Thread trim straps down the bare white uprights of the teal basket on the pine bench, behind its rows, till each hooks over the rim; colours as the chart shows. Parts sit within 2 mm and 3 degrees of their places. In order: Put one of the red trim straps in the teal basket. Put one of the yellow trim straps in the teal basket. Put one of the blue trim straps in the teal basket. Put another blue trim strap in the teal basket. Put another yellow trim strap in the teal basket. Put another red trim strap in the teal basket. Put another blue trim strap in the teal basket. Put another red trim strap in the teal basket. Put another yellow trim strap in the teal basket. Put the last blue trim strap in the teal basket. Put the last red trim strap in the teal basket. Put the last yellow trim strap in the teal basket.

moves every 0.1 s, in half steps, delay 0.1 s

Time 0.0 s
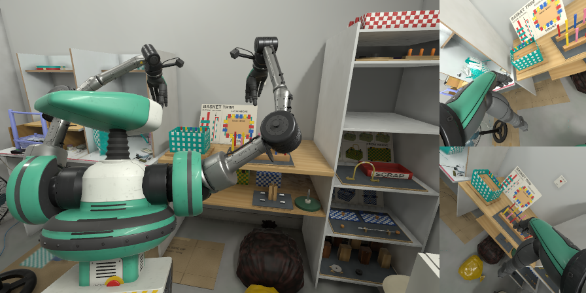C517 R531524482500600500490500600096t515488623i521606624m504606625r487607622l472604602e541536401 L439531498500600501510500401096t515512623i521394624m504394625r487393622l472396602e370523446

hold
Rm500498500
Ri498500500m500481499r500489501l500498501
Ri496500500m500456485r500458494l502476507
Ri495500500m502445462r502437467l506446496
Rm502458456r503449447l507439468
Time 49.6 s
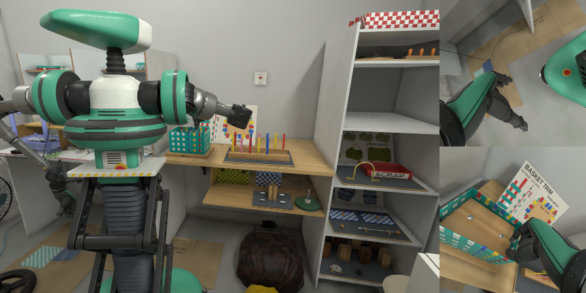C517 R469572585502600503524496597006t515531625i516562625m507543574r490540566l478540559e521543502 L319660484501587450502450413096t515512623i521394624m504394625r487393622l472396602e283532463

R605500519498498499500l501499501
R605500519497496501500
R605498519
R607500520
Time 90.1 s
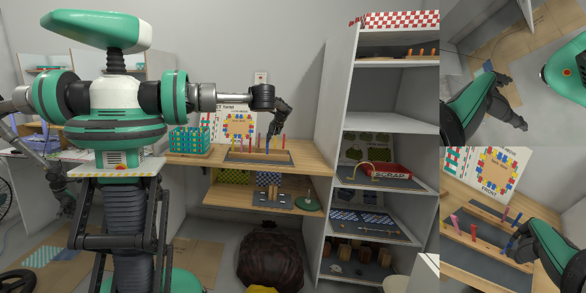C517 R569586565476597505518499598006t515531625i516563626m506543574r490540566l479539559e539521468 L320659484501587450502450413096t515512623i521394624m504394625r487393622l472396602e283532463

Rt500505500i500493500
Rt500505500i501493500
Rt500505500i501493500
Rt500504498i501495498
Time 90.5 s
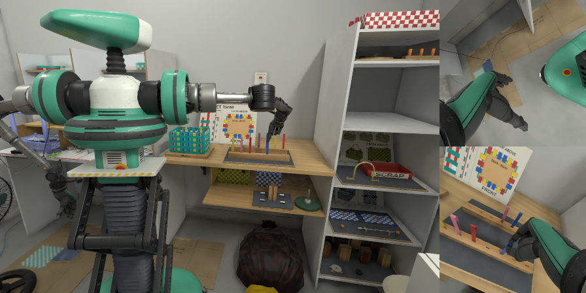C517 R569586565476597505518499598000t515536625i516556626m506543574r490540566l479539559e539521468 L320659484501587450502450413096t515512623i521394624m504394625r487393622l472396602e283532463

Rt501508496i502492496m500500498r500500498l500500498
Rt501513495i502489495m500500497r500500497l501500497
Rm500500497
Rt501513496m500500497r500500497l501501497
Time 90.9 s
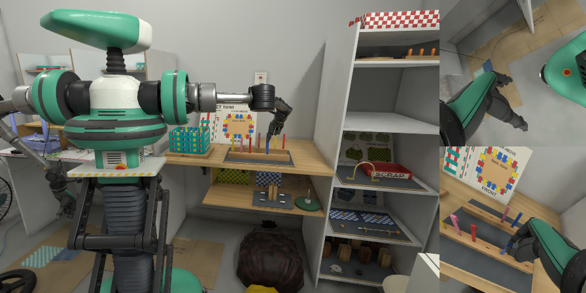C517 R569586565476597505518499598000t515537624i517554626m506543572r490540564l479539558e539521468 L320659484501587450502450413096t515512623i521394624m504394625r487393622l472396602e283532463

Rt502512496i502488496m500500497r500500497
hold
Rm500500497r500500497l500500498
R500484500
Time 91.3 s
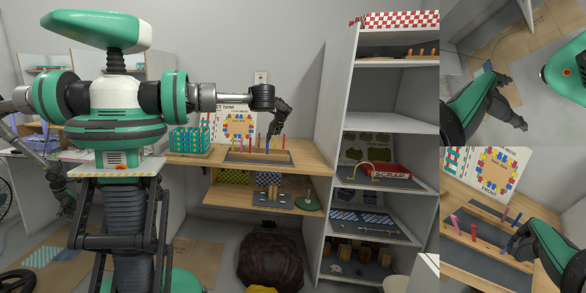C517 R569586565476597505518499598000t515537624i517555626m506543569r490540561l479540555e539521468 L320659484501587450502450413096t515512623i521394624m504394625r487393622l472396602e283532463

R500458500m500500497r500500497l500500498
R500430500500502500500
R500406500500506500500m500500497r500501498l500501498
R498394499500514500500
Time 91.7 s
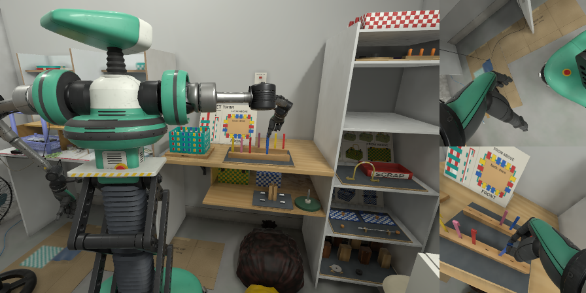C517 R569580565476597505518500598000t515537624i517554626m507543566r491540558l479540553e539519466 L320659484501587450502450413096t515512623i521394624m504394625r487393622l472396602e283532463

R498390499500522500500
R485396502500528500500m500502499r499501499l500501499
R461404507500530500500
R433424514500530500500
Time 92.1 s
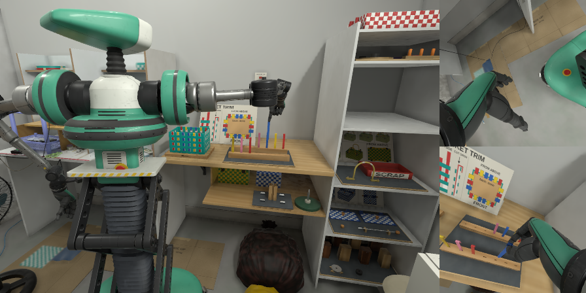C517 R568555566477597509533499594000t515538624i517555626m507544563r490541557l479541551e539514461 L320659484501587450502450413096t515512623i521394624m504394625r487393622l472396602e283532463

R411450519500530500500t502512496r500502499
R398476522500530500500
R395492523500530500500
R392498524500530500500
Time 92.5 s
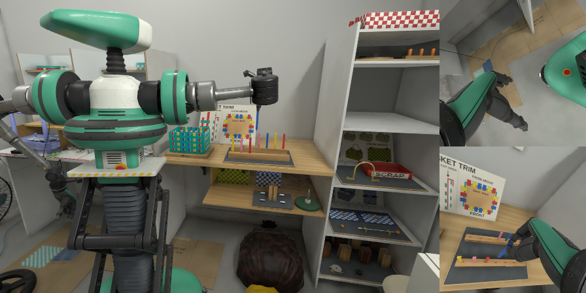C517 R550543569481597514553499585000t515538624i517555626m507545563r490543556l478542551e539512458 L319660484501587450502450413096t515512623i521394624m504394625r487393622l472396602e283532463

R392500524500530500500
R392500524501530503500
R391500523501530503500t503512496
R391500523500530500500e484548593
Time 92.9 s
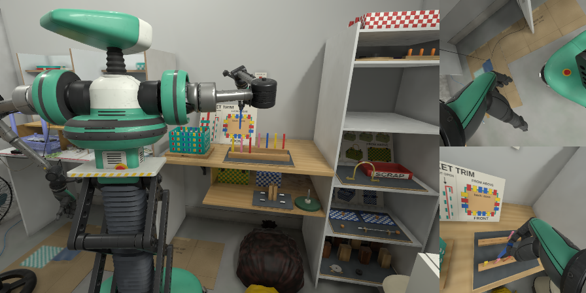C517 R527543574484597518571498570000t515538624i517555626m507545563r490543556l478542550e539517467 L320659484501587450502450413096t515512623i521394624m504394625r487393622l472396602e283532463

R392500524500530500500e470546608
R389500524500530500500e458542612
R391502523498530499500
R396500521498528499500
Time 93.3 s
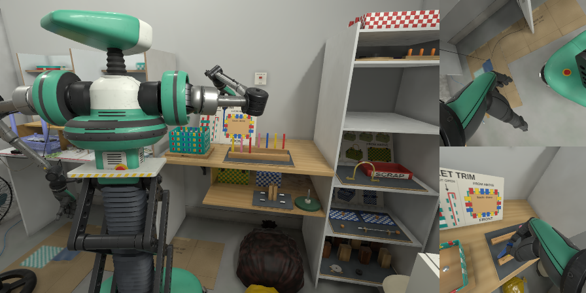C517 R504543580489597522585498553000t516538624i517555626m507545563r490543556l478542550e533526489 L320660484501587450502450413096t515512623i521394624m504394625r487393622l472396602e283532463

R404502519500526500500e439502589
R409502520500524500500e450452571
R409500520500524500500e446412566
R403500521499526502500e433404565
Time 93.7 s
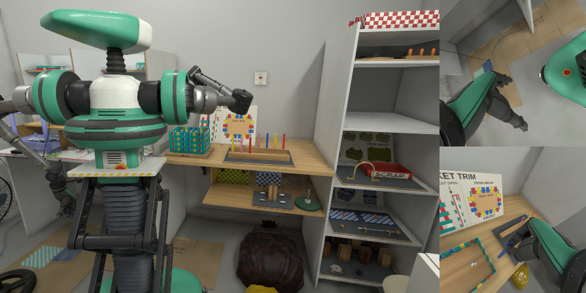C517 R483543584494597524594498535000t516538624i517555626m507545563r490543556l478542550e521525508 L319659484501587450502450413096t515512623i521394624m504394625r487393622l472396602e283532463

R396500521499528502500e416406562
R393500522498530499500e399420558
R393498522501530498500e385436552 Le500500500
R393500522500530500500e375454544
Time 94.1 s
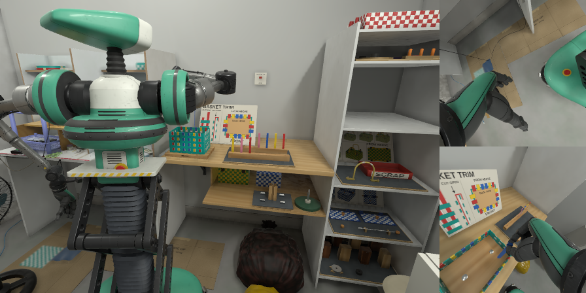C517 R461543589499597524599497514000t516538624i517555626m507545563r490543556l478542550e503506522 L319659484501587450502450413096t515512623i521394624m504394625r487393622l472396602e283532463

R393498522500530500500e365462533
R392500521500528500500e358474522
R399504521502526501500e366492510
R411510519502522501500e370508503
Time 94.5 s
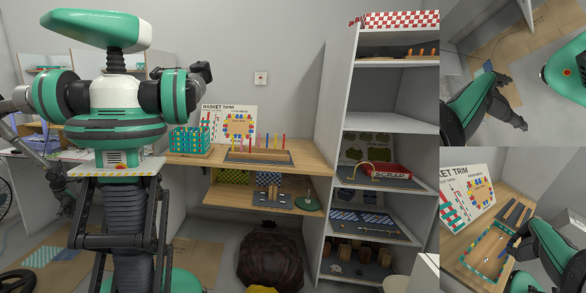C517 R439543594505597524600497491000t516538624i517555626m507545563r490543556l478542550e474498529 L320659484501587450502450413096t515512623i521394624m504394625r487393622l472396602e283531464

R438514514500516500500e404514493
R465518507500508500500t503512496
R486510503
R497506501502500501500
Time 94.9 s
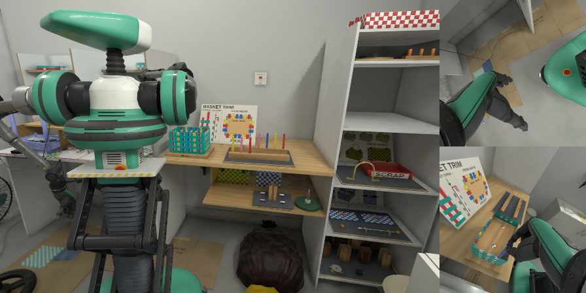C517 R424546597509597523598496479000t516538624i517555626m507545563r490543556l478542550e452500529 L319660484501587450502450413096t515512623i521394624m504394625r487393622l472396602e283532463

hold
hold
hold
R496506502499500495500
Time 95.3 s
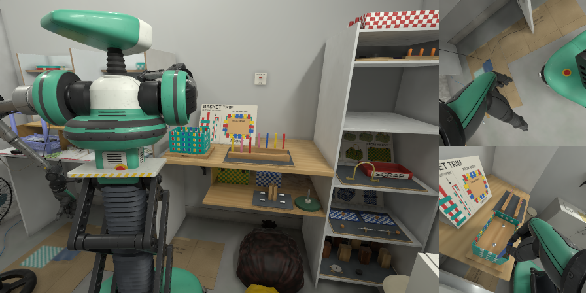C517 R424547597508597523598497478000t516537624i517555626m507545563r490543556l478542550e452501529 L320659484501587450502450413096t515512623i521394624m504394625r487393622l472396602e283532463

R493510503497500489500
R495512501
R497510501
R500512500
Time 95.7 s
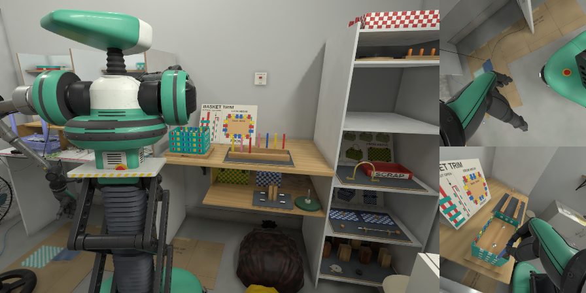C517 R423549597513597522597492479000t516538624i517555626m507545563r490543556l478542550e447503529 L319660484501587450502450413096t515512623i521394624m504394625r487393622l472396602e283532463

R503516499
R508514498
R511510497
R511510497
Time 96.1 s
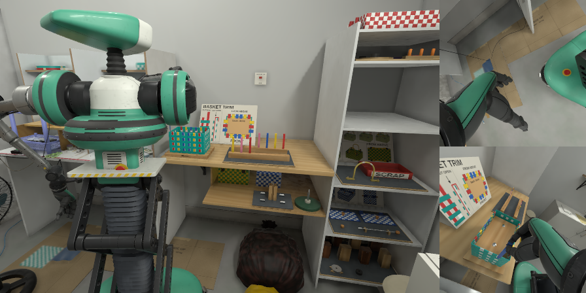C517 R423551597513597522597492479000t516538624i517555626m507545563r490543556l478542550e448504530 L320659484501587450502450413096t515512623i521394624m504394625r487393622l472396602e283532463

R509512496498500499500
R504518498
R500524500e502522504
R496536502e500534504
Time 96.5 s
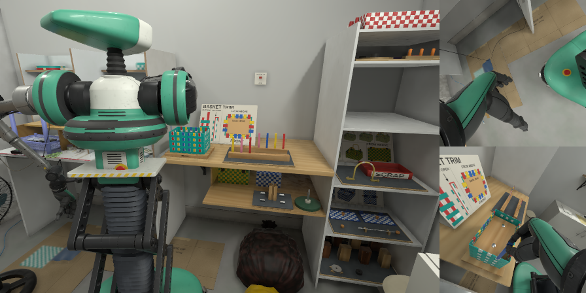C517 R425555597513597522597491479000t516538624i517555626m507545563r490543556l478542550e451505530 L320659484501587450502450413096t515512623i521394624m504394625r487393622l472396602e283532463

R495548501e498538503
R493560500e499546502
R497562501e501550503
R500560500e502548501
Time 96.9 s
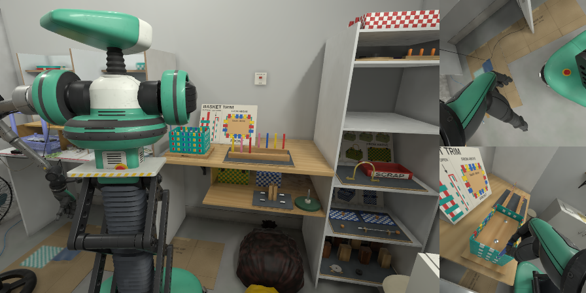C517 R424565597513597522597491479000t516538624i517555626m507545563r490543556l478542550e450514531 L320660484501587450502450413096t515512623i521394624m504394625r487393622l472396602e283532464

R501556498
R501548498
R500540500
R500528500
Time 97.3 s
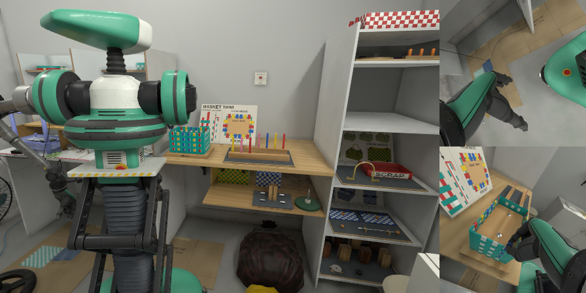C517 R425577597514597521597491479000t517538624i517555626m507545563r490543556l478542550e450522531 L320659484501587450502450413096t515512623i521394624m504394625r487393622l472396602e283532463

R503520499t502511497i501487495e507520497
R504514498
R504510498
R503504499
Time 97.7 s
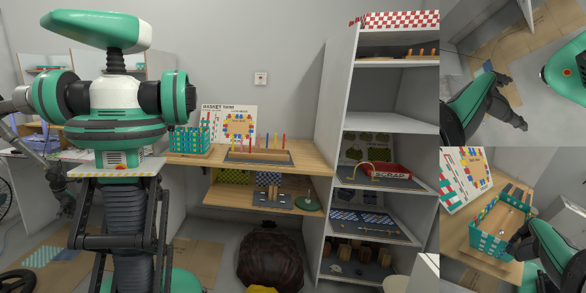C517 R425582597513597522597491479000t517537624i516554626m507545563r490543556l478542550e450526531 L319659484501587450502450413096t515512623i521394624m504394625r487393622l472396602e283532464

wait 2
Rt501506498i501494498
Rt500499500i500499500
Ri500501500
Rt500499500i500502500
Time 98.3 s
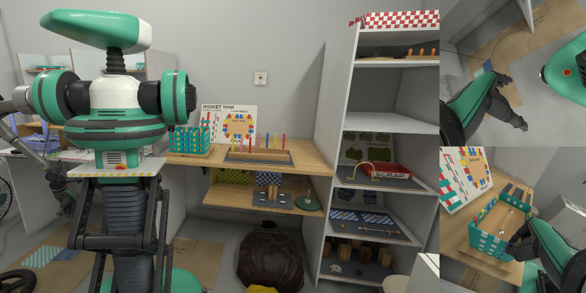C517 R425582597513597522597491479000t517536625i516555626m507545563r490543556l478542550e450526531 L319660484501587450502450413096t515512623i521394624m504394625r487393622l472396602e283532464

Rt500498500i500502500
Rt500498500i500503500
Rt499494500i499507500m500498503r500498504l501498502
Rm500499504l500498505
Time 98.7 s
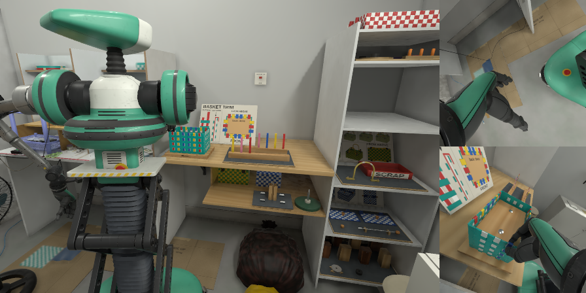C517 R425583597514597522597491479003t517534625i516557626m507545563r490543556l478542550e450526531 L319660484501587450502450413096t515512623i521394624m504394625r487393622l472396602e283532464

Rt498497500i499504500m500499507r500498507l500499504
Rt499501500m500500504l500499506
hold
Rm500500502r500500502l501500504
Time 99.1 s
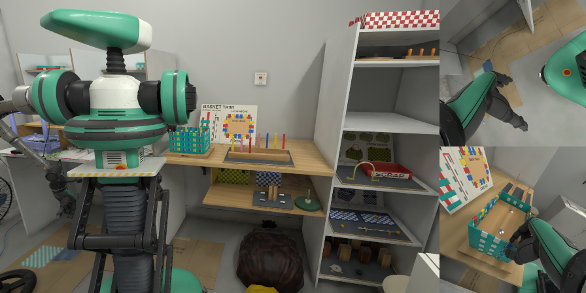C517 R425583597514597522597491479008t515530625i515563626m507544569r490541563l478539557e450526531 L319659484501587450502450413096t515512623i521394624m504394625r487393622l472396602e283532464

R500498500m500501503r500500502
Rm500500502r500500502
R500486500m499500502
R503466499m499500502
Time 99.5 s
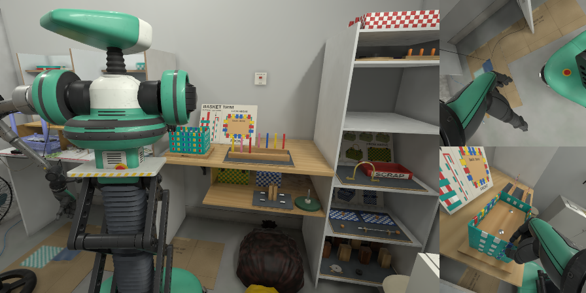C517 R425582597514597522597491479007t515531625i515563626m507544572r490541565l479539559e450526531 L319659484501587450502450413096t515512623i521394624m504394625r487393622l472396602e283532464

R521454496502492501500
R548452489501480503500m500500502
R575462484501470503500e632462505
R591480480501464503500e642454490
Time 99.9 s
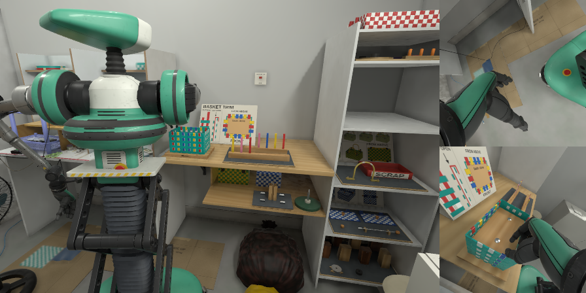C517 R430574596511597523599492485007t515531625i515563626m506544574r490541565l479540560e462522533 L319660484501587450502450413096t515512623i521394624m504394625r487393622l472396602e283532464

R601496477500464504500e641460475
R601498477500464504500e636474461
R599500476500464504500e630486448
R598498477501464503500e620488437
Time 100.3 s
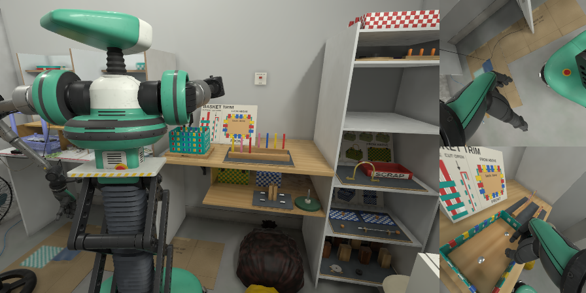C517 R450572592502597526599495512007t515531625i515563626m506544574r490541565l479540560e492514528 L320660484501587450502450413096t515512623i521394624m504394625r487393622l472396602e283532464

R599500476499464502500e613496426
R598500477501464503500e609508412
R598498477501464503500
R600500478501464503500
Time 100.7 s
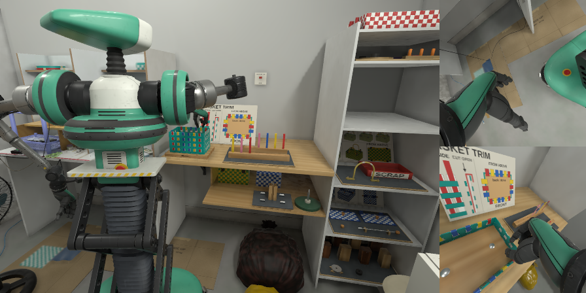C517 R473572586491596526591497542007t515531625i515563626m506544574r490541565l479540560e517513512 L319660484501587450502450413096t515512623i521394624m504394625r487393622l472396602e283532463

R600498478501464503500
R600500478501464503500
R600498478502464504500
R600500478502464504500
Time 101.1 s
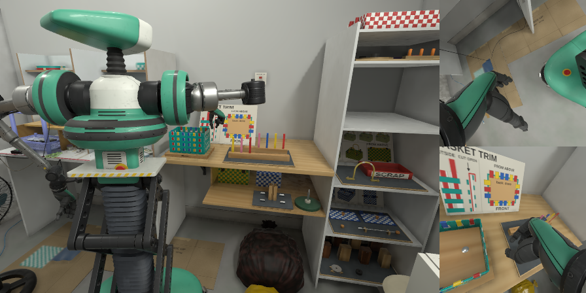C517 R494572581483596522576498565007t515531625i515563626m506544574r490541565l479540560e533517489 L319659484501587450502450413096t515512623i521394624m504394625r487393622l472396602e283532463

R598500480501464503500
R598500480501464503500
R600500478502462504500
R600498478502462504500
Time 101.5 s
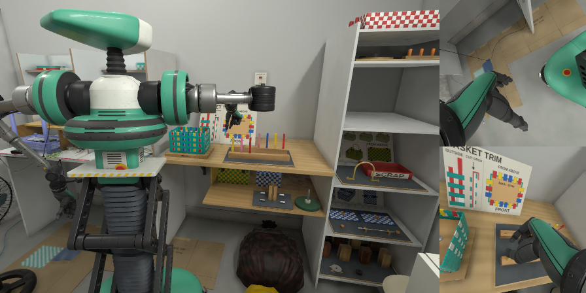C517 R515572577475595517556500583007t515531625i515563626m506544574r490541565l479540560e539521468 L319659484501587450502450413096t515512623i521394624m504394625r487393622l472396602e283532463

R598500480501464503500
R598504480501464503500
R588512483501466503500
R572522485501470503500
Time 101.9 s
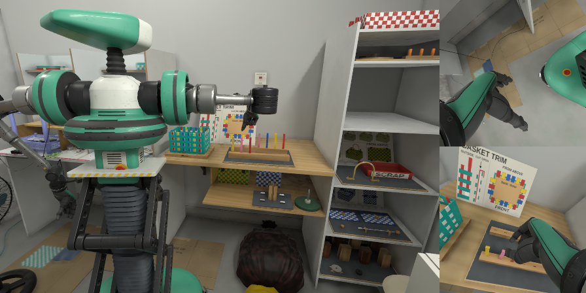C517 R536572572468594511532500595007t515531625i515563626m506544574r490541565l479540560e539522459 L319659484501587450502450413096t515512623i521394624m504394625r487393622l472396602e283532463

R548530489502478501500
R525530494502488501500
R508520498
R503510499
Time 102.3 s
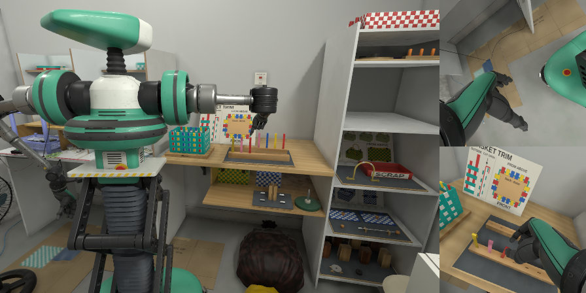C517 R545578570466594507519500598007t515531625i515563626m506544574r490541565l479540560e539522461 L320659484501587450502450413096t515512623i521394624m504394625r487393622l472396602e283532463

R500502500
hold
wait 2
R497508501500498500500
R496518500
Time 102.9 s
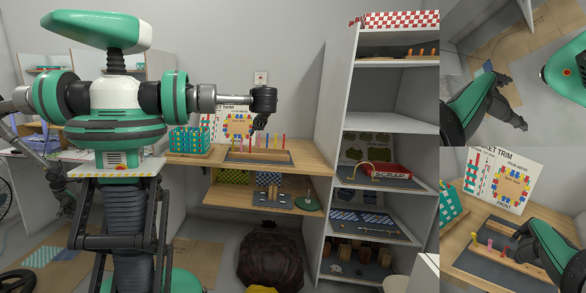C517 R545579570466594507519500598007t515531625i515563626m506544574r490541565l479540560e539522462 L320659484501587450502450413096t515512623i521394624m504394625r487393622l472396602e283532463

R496526500
R498528499
R500522500
R500512500
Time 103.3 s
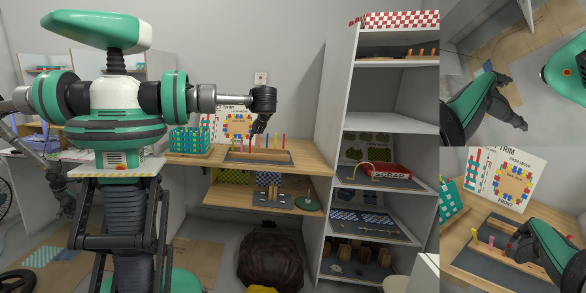C517 R545584570466594506518500598007t515531625i515563626m506544574r490541565l479540560e539522463 L319659484501587450502450413096t515512623i521394624m504394625r487393622l472396602e283532463

R500506500
hold
hold
Rt500504500i501495500
Rt500506500i501493500
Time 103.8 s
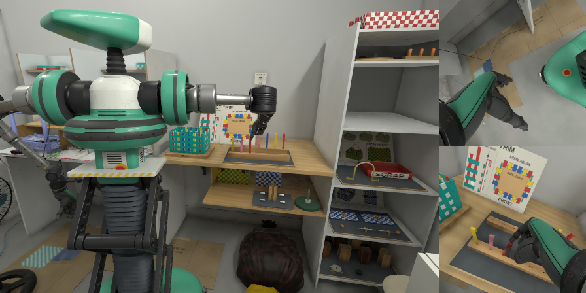C517 R545586570466594507518500598007t515531625i515563626m506544574r490541565l479540560e539522463 L319659484501587450502450413096t515512623i521394624m504394625r487393622l472396602e283532463

Rt500506500i501493500
Rt500506500i501493500
Rt500506499
Rt500505498i501494498m500500499
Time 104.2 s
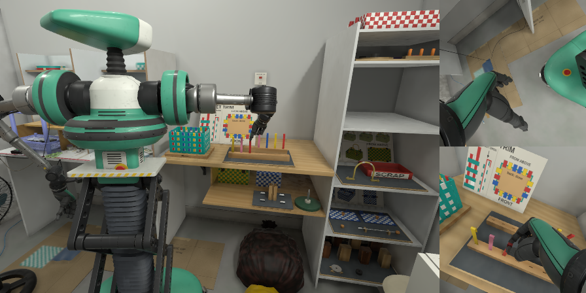C517 R545586570466594507518500598000t515536625i516556626m506544574r490541565l479540560e539522463 L319659484501587450502450413096t515512623i521394624m504394625r487393622l472396602e283532463

Rt500508497i501490496m500500497r500500498l500500498
Rt501512495i502487494r500500497
Ri502488495m500500497l501500497
Rt502513496i502488496m500500497r500500497
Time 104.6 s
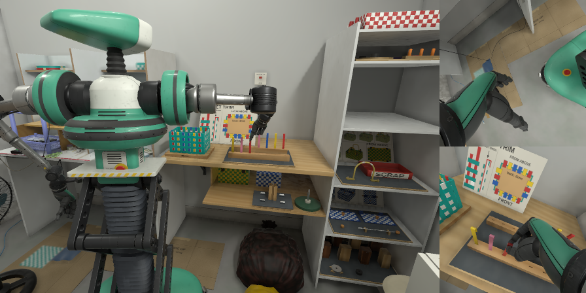C517 R545586570466594507518500598000t515537625i516554626m506544572r490541564l479540558e539522463 L320659484501587450502450413096t515512623i521394624m504394625r487393622l472396602e283532463

Rm500500497r500500497l501500498
Rm500500497l500500498
Ri502487495m500500497r500500497l500500498
R500496500
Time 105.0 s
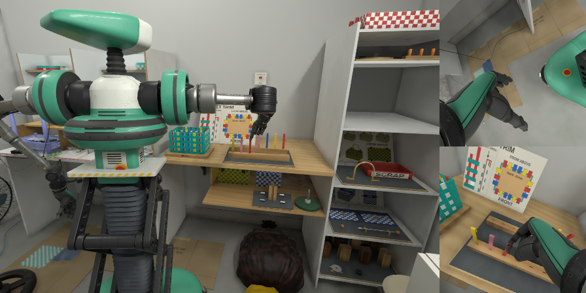C517 R545586570466594507518500598000t515538624i516555626m506544569r490540561l479540555e539522463 L319659484501587450502450413096t515512623i521394624m504394625r487393622l472396602e283532463

R500472500m500500497r500501497l500500498
R500444500
R499418497498504499500m500500497l500501498
R499400497498510499500
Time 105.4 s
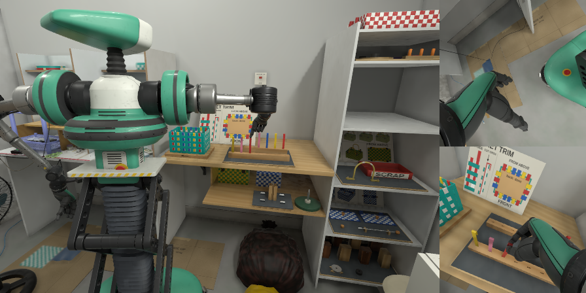C517 R545580570466594507518500598000t515537625i516554626m506544565r491541558l479540553e539522462 L320659484501587450502450413096t515512623i521394624m504394625r487393622l472396602e283532463

R498392499500520500500m500501498r499501499
R492392502500530500500
R470400507500534500500r499501499l500501499
R447412515501534498500
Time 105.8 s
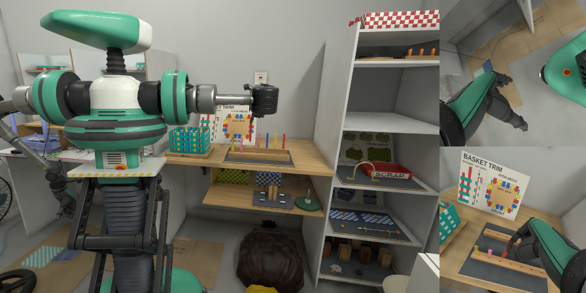C517 R544558570467594511532500595000t515537625i516554626m506545563r490542557l479541552e539521458 L319659484501587450502450413096t515512623i521394624m504394625r487393622l472396602e283532463

R421438522501534498500
R404466528500536500500
R395488530499536502500
R393496531500536500500
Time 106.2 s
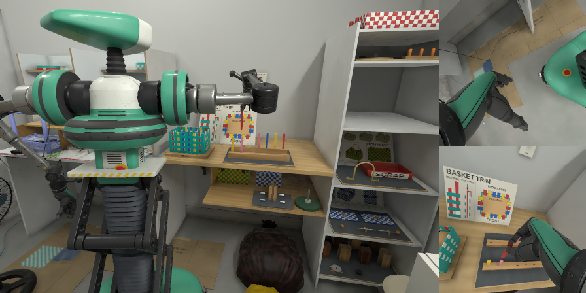C517 R529544574472594520556499583000t515537625i516554626m506545563r490542556l478542551e539519461 L319659484501587450502450413096t515512623i521394624m504394625r487393622l472396602e283532463

R393500531500536500500
R393500531500534500500e483484590
R393500531500534500500e472478600 Le501498503
R393498531500536500500e463474608
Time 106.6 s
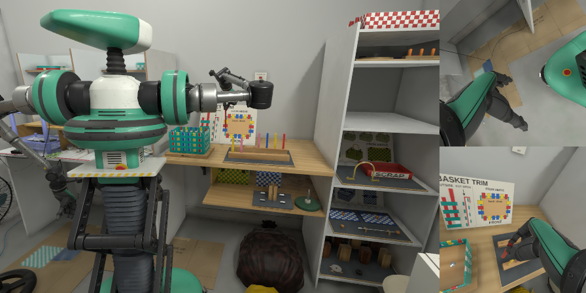C517 R506544581479594526575499566000t515537625i516554626m506545563r490542556l478542551e537517477 L320659484501587450502450413096t515512623i521394624m504394625r487393622l472396602e283532464

R393502531500536500500
R393500531500536500500
R393498531500534500500
R393500531500534500500
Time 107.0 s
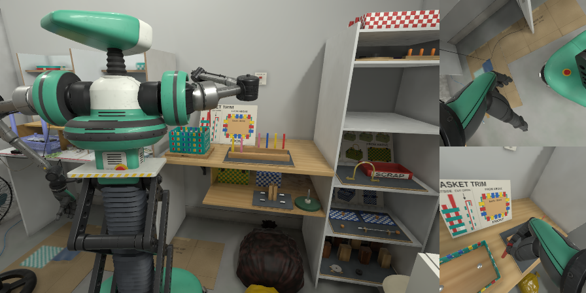C517 R483544588487594532590498543000t515537625i516554626m506545563r490542556l478542551e526512501 L319659484501587450502450413096t515512623i521394624m504394625r487393622l472396602e283532463

R391502530500534500500e394482595
R391502530500534500500e384462580
R391500530500534500500e374450566
R393498531501534498500e365464554
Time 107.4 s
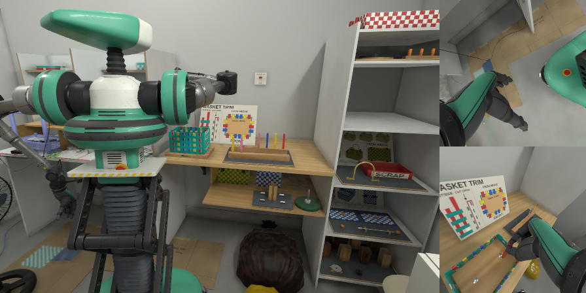C517 R463544594494594534598498522000t515537625i516554626m506545563r490542556l478542551e504507521 L320659484501587450502450413096t515512623i521394624m504394625r487393622l472396602e283532463

R393496531501534498500e355486543
R395500530500534500500e349504530
R404508528502530501500
R416510524502526501500
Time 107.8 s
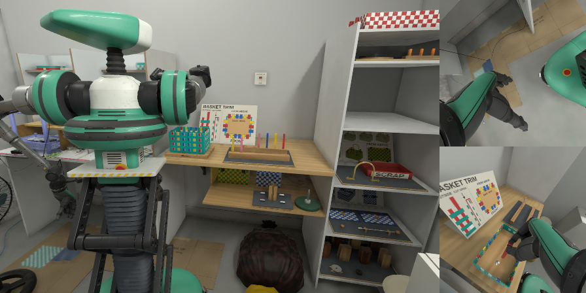C517 R438544602505594533600497493000t515537625i516554626m506545563r490542556l478542551e472503531 L319659484501587450502450413096t515512623i521394624m504394625r487393622l472396602e283532463

R442516514502518501500
R469518509503508499500
R490514505
R499504502
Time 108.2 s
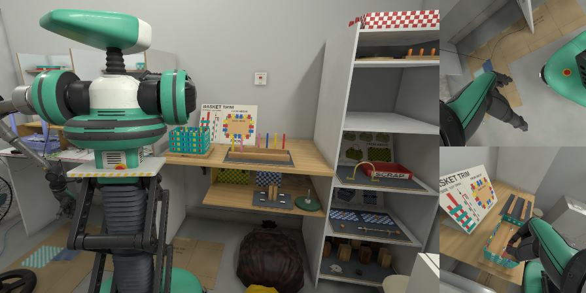C517 R425547605510594533598497478000t515537625i516554626m506545563r490542556l478542551e449508530 L319660484501587450502450413096t515512623i521394624m504394625r487393622l472396602e283532464

hold
hold
hold
R500506500
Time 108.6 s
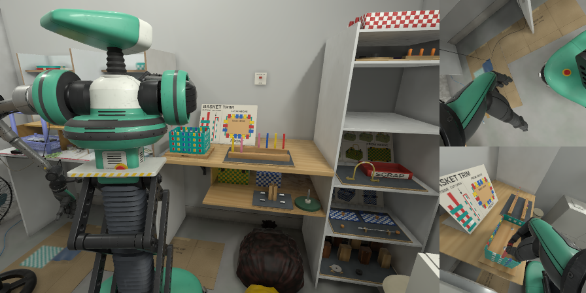C517 R425547605510594534598497479000t515537625i516554626m506545563r490542556l478542551e449508530 L320659484501587450502450413096t515512623i521394624m504394625r487393622l472396602e283532464

R502514501502502501500
R503518502
R504516500500500500500
R507514497
